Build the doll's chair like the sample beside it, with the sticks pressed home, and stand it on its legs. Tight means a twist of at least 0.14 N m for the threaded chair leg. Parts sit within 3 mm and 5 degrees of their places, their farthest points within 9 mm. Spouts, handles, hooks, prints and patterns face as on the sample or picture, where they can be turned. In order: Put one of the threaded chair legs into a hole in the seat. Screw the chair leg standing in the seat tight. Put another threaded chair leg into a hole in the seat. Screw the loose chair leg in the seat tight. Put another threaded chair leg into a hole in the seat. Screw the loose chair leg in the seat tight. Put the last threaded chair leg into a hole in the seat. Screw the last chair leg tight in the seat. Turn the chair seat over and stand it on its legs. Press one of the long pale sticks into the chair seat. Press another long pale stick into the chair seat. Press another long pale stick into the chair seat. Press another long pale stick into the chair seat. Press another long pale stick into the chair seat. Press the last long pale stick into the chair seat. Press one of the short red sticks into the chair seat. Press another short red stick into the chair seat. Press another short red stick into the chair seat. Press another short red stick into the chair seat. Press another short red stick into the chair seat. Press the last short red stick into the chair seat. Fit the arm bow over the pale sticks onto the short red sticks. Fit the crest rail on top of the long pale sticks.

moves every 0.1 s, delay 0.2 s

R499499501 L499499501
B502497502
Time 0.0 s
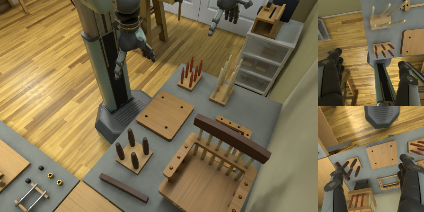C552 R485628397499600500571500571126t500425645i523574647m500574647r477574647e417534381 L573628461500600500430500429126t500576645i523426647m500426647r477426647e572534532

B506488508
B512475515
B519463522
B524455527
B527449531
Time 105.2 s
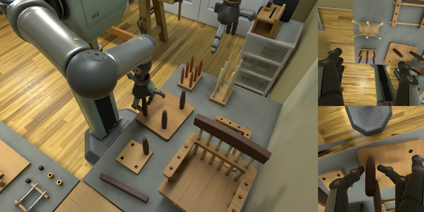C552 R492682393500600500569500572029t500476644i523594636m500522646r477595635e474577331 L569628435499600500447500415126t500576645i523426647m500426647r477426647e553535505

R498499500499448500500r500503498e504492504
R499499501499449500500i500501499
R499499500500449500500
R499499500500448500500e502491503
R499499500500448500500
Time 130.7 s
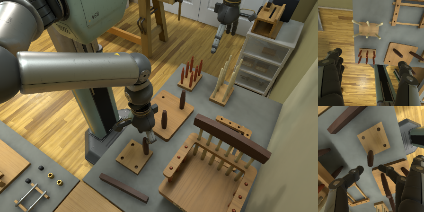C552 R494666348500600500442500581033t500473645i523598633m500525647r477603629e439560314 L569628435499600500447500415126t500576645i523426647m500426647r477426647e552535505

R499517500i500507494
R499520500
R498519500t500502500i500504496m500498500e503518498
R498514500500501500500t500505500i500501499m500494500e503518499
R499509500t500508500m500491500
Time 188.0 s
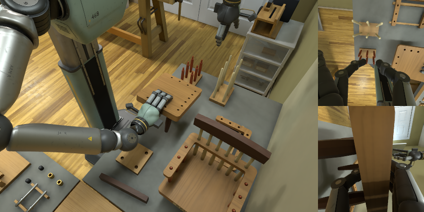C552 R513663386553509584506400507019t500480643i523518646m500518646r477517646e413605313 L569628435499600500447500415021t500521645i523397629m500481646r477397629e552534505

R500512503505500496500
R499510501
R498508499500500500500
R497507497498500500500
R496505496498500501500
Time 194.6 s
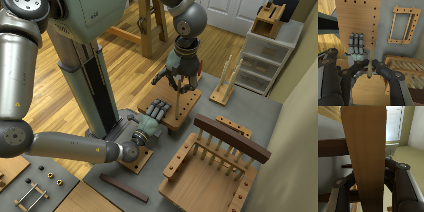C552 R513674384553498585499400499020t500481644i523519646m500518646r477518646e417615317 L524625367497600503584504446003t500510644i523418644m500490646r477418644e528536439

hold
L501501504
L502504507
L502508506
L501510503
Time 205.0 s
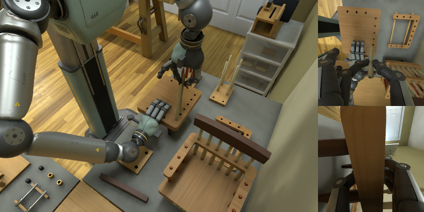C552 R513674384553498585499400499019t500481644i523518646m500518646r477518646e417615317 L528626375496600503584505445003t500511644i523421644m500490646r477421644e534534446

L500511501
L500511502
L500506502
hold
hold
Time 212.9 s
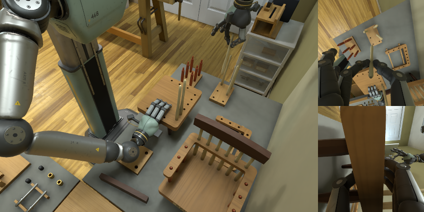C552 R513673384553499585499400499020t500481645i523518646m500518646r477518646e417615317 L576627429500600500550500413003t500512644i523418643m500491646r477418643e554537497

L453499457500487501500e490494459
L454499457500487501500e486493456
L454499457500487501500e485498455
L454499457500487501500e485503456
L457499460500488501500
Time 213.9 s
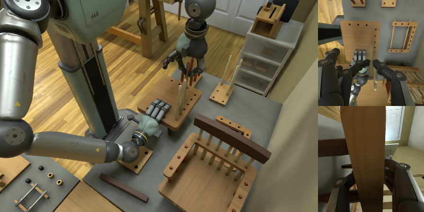C552 R513673384553498585499400499020t500481645i523518646m500518646r477518646e417615317 L532625386497600503581504442003t500512644i523422645m500491646r477422645e540533455

hold
hold
hold
hold
L503500500
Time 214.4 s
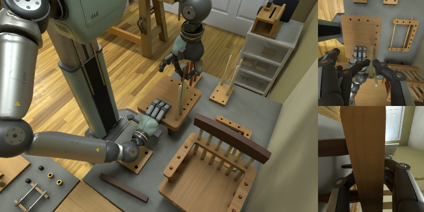C552 R513673384553498585499400499020t500481645i523518646m500518646r477518646e417615317 L529625382497600503583504444003t500512644i523422645m500491646r477422645e537532453

L508502498
L510502497
L509503497
L505506499
L501509501
L499511502
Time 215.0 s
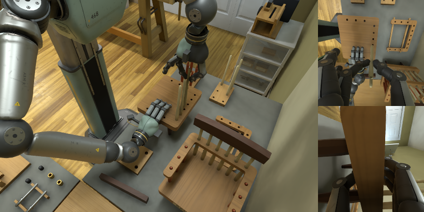C552 R513673384553498585499400499020t500481645i523518646m500518646r477518646e417615317 L532626381497600503583504444003t500512644i523422645m500491646r477422645e537533451

L500511502
hold
L500501501
hold
hold
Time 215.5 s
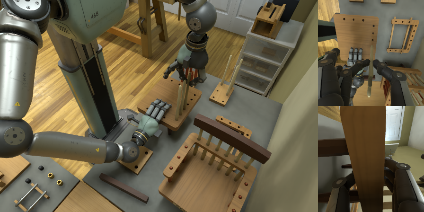C552 R513673384553498585499400499020t500481645i523518646m500518646r477518646e417615317 L533631381497600503583504444003t500512644i523422645m500491646r477422645e539536451

L500500502t500490496m500515493
L500501502t500497499m500505498
L500503501t500501500m500499500
L500504501
L500505502t500501500
L500507502499499500500t500501500m500500499
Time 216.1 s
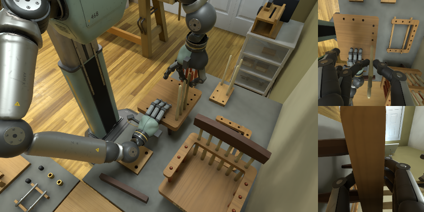C552 R513673384553498585499400499020t500481645i523518646m500518646r477518646e417615317 L533632381497600503583504444005t500513644i523422645m500490646r477422645e539536450

L500510502498499499500t500503500m500498500
L500514502498500498500t500508500i500492496m500491500r500492496
L499519502t500506500i500484491m500492500r500484491
L499521502499500499500i500483490m500494500r500483490
L500520501i500485490r500485490
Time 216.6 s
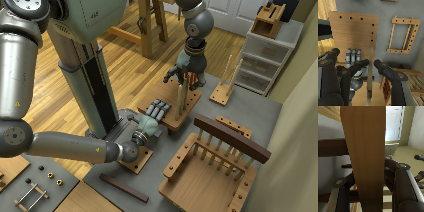C552 R513673384553498585499400499020t500481645i523518646m500518646r477518646e417615317 L533637381499600501583501445012t500517645i523421644m500487646r477421644e541539451

L500517502i500490492r500490492
L500513502i500494495r500494495
L499513502i500496497r500496497
L500514502
L501515503
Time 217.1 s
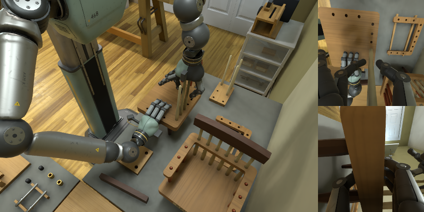C552 R513673384553499585499400499020t500481645i523518646m500518646r477518646e417615317 L533646381500600499584500445022t500521645i523400631m500481646r477400631e543544449

hold
hold
L500512504
L500507504
L500497503e497495500
L500485503
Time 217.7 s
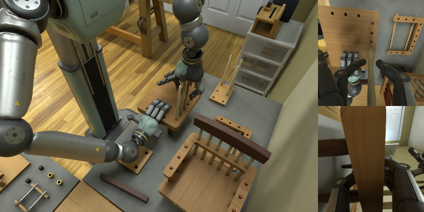C552 R513673384553498585499400499020t500481645i523518646m500518646r477518646e417616317 L532646380500600499584499445022t500521645i523397629m500481646r477397629e543544449

L500469502
L500457502
L502455504
L507460508
L517476515
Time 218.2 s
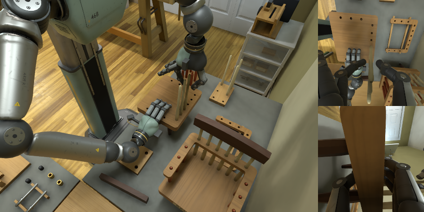C552 R513673384553498585499400499020t500481645i523518646m500518646r477518646e417615317 L533634381500600500584500445022t500521645i523397629m500481646r477397629e540537452

L528494522
L537509530e516502524
L543517534e518506527
L545520536e519510527
L544521536e518512526
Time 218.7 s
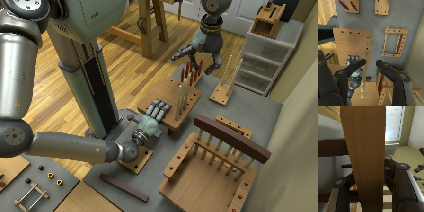C552 R513673384553499585499400499020t500481645i523518646m500518646r477518646e417615317 L547626392500600500583500445022t500521645i523397629m500481646r477397629e543531463

L544521536e515511525
L545521535e515515523
L545521536e517521524
L544521536e515521522
L541519533e513521519
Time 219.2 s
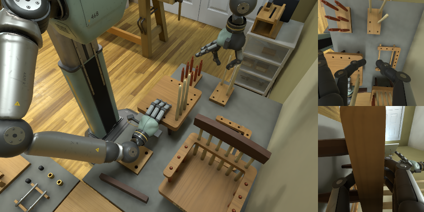C552 R513673384553499585499400499020t500481645i523518646m500518646r477518646e417615317 L571638411499600500583501445022t500521645i523397629m500481646r477397629e552538478

L537517530e511521516
L527513523e507515510
Ri500478490r500478490 L517508514
L507503506
L501501502
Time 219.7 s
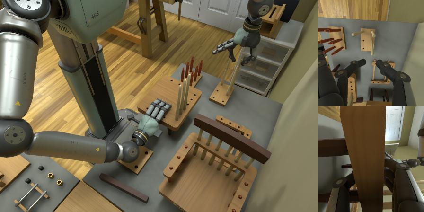C552 R513673384553499585499400499020t500481645i523518646m500518646r477518646e417615317 L590647426499600500583501445022t500521645i523397629m500481646r477397629e559548489

hold
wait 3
L499499500
hold
hold
hold
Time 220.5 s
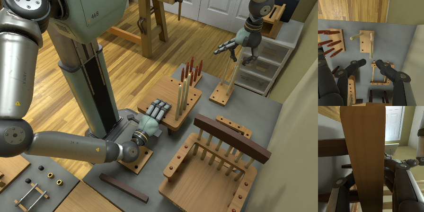C552 R513673384553499585499400499020t500481645i523518646m500518646r477518646e417615317 L591648427499600500583500445022t500521645i523397629m500481646r477397629e559549489

L500504501
L500509501
L499517501e505516497
L499523501500500499500e506520498
L500527502e506522496
L500525501t500499500e504517495
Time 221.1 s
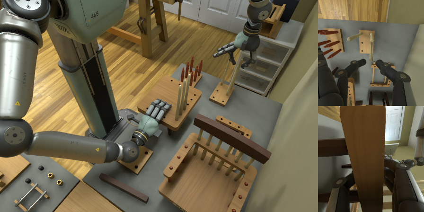C552 R513673384553499585499400499020t500481645i523518646m500518646r477518646e417615317 L591652427499600500583500445022t500521645i523397629m500481646r477397629e560552489

L499519501t500496500m500504500
L499512501
L499505500t500496500
Lt500496500m500504500
Lt500496500
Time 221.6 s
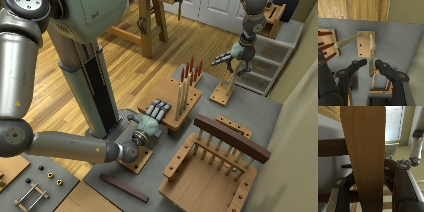C552 R513673384553499585499400499020t500481645i523518646m500518646r477518646e417615317 L591664427500600500584500445016t500518645i523397629m500484646r477397629e562559488

Lt500496500m500504500
Lt500496500m500504500
Lt500496500
Lt500499500m500501500
Lt500495498i500501501m500509496r500501501
Lt500490495i500504504m500517492r500504504
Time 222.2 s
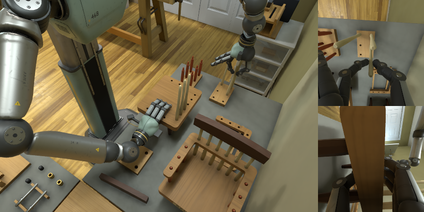C552 R513673384553499585499400499020t500481645i523518646m500518646r477518646e417615317 L591664427500600500583500445006t500512645i523397629m500488647r477397629e562560488

Lt500487493i500507506m500521489r500507506
Li500507506r500507506
Lt500487494i500507505m500520490r500507505
Li500507505r500507505
Li500506504r500506504
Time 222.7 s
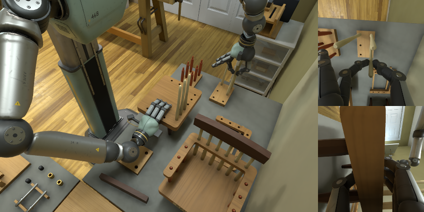C552 R513673384553499585499400499020t500481645i523518646m500518646r477518646e417615317 L591664427500600500583500445003t500511644i523404635m500490645r477404635e562560488

Li500507504r500507504
L500499501
L500496501i500505503r500505503
L499491501i500505503r500505503
L495482498
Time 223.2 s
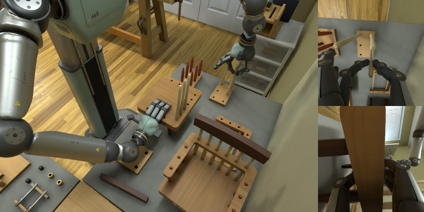C552 R513673384553499585499400499020t500481645i523518646m500518646r477518646e417615317 L591664427500600500583500445003t500511644i523414641m500490645r477414641e562560488

L489474494
L477468486
L466464478501500501500
L458464474
L454464472e489477480
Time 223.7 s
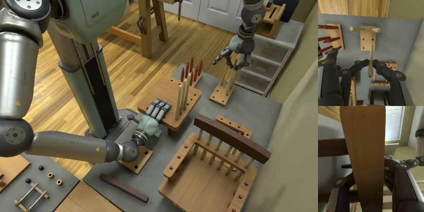C552 R513673384553499585499400499020t500481645i523518646m500518646r477518646e417615317 L584651422500600500583500445003t500511644i523418644m500490645r477418644e561554488

L454464471e483470476
L453463470500500501500e481471474
L453464471501500502500e478471473
L454464472e476472473
L453463471e473473473
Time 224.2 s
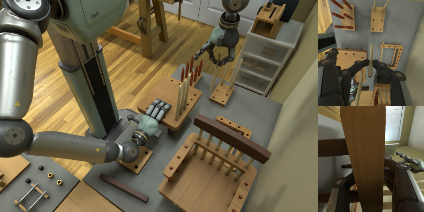C552 R513673384553499585499400499020t500481645i523518646m500518646r477518646e417615317 L560631406500600501583501445003t500511644i523419644m500490645r477419644e553540478

L455465472500500501500e471474474
L461476476e476483477
L469490482e485495480
L481509489500500501500e496506484
L493524496
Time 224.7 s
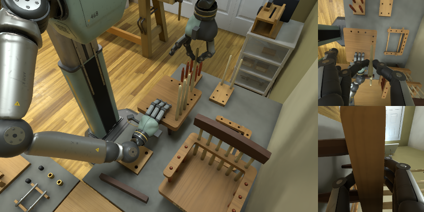C552 R513673384553498585499400499020t500481645i523518646m500518646r477518646e417615317 L536615391499600502583502445003t500511644i523419644m500490645r477419644e539525464

L498525500
L500518501
L499509502
L499502502
hold
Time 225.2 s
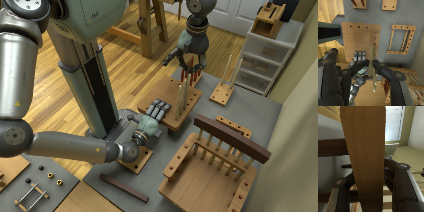C552 R513673384553499585499400499020t500481645i523518646m500518646r477518646e417615317 L533625388498600502583503445003t500511644i523419644m500490645r477419644e540530459

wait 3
L501500502
hold
hold
L500499502
hold
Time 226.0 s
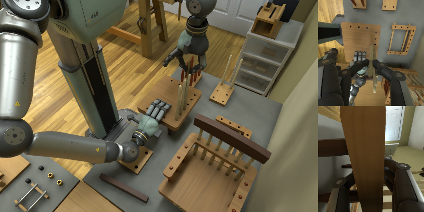C552 R513673384553499585499400499020t500481645i523518646m500518646r477518646e417615317 L533625389498600502583503445003t500511644i523419644m500490645r477419644e541531459

L501499501
L503501499
L506502498
L508502497
L507503497
L504506499
L501510501
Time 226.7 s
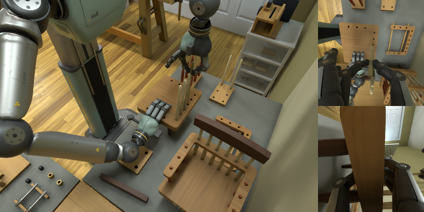C552 R513673384553499585499400499020t500481645i523518646m500518646r477518646e417615317 L535625388498600502584503445003t500511644i523419644m500490645r477419644e541531458

L500511502
L500510502
L499506501
hold
hold
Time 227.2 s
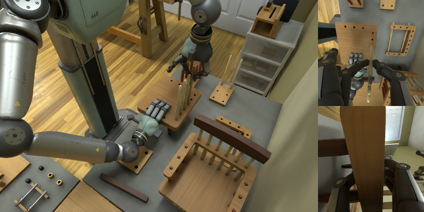C552 R513673384553499585499400499020t500481645i523518646m500518646r477518646e417615317 L537630387498600502583503445003t500511644i523419644m500490645r477419644e542534457

L500499502
Lt500490496m500515493
Lt500497499m500505498
L500501501t500501500m500499500
L500503501
L500504501t500501500
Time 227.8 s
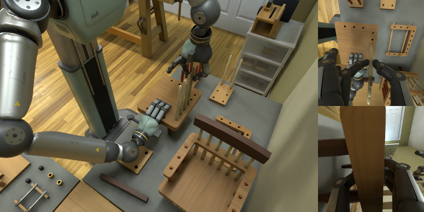C552 R513673384553499585499400499020t500481645i523518646m500518646r477518646e417615317 L536631387498600502583503445004t500511644i523419644m500490646r477419644e542535457

L500505502t500501500m500500499
L500507502t500503500m500498500
L500511502499501499500t500507500i500493496m500493500r500493496
L500514502i500488493m500494501r500488493
L500518502499500499500i500488492r500488492
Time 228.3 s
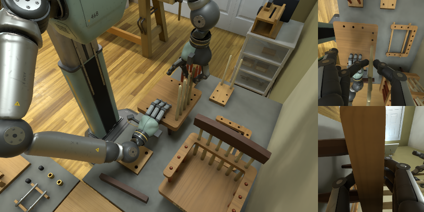C552 R513673384553499585499400499020t500481645i523518646m500518646r477518646e417615317 L536633387498600502583503445007t500513644i523419644m500488645r477419644e543536456

L500521502498500499500i500490493m500498501r500490493
L500521502499500499500
L501518502i500494495r500494495e501508495
L500513501t500501501
L500512502i500496497r500496497
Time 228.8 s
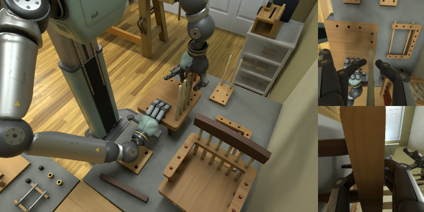C552 R513673384553499585499400499020t500481645i523518646m500518646r477518646e417615317 L537643387500600500583500444020t500520644i523406637m500482646r477406637e545542455

L500514503
L499515503
L499516503i500496496r500496496
hold
hold
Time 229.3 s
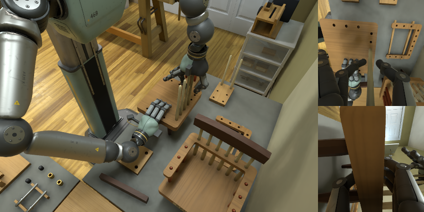C552 R513673384554499584499400499020t500481645i523518646m500518646r477517646e417615317 L537646387500600499583499445021t500521645i523401632m500482647r477401632e546542455

L499512504
L499507504
L499497503
L499484503
L499468502
